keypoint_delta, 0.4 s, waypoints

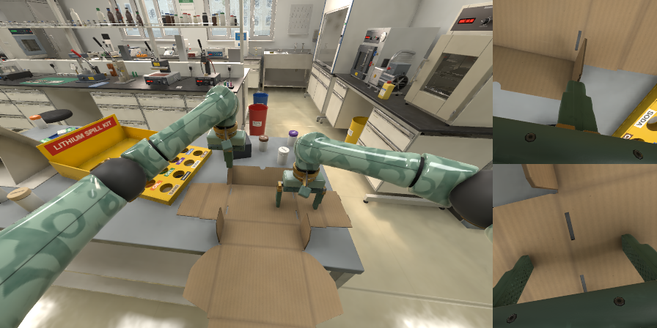R 164 439 336, 0 100 -7, -100 0 7, 110. L -58 354 442, 2 100 4, -99 1 10, 0. Base. Head 6 39. Camera 1304, 0 63 78, 100 0 0

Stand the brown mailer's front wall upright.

R499514506507497486498501489 L499517485496500472496500472 B500500500 E499500
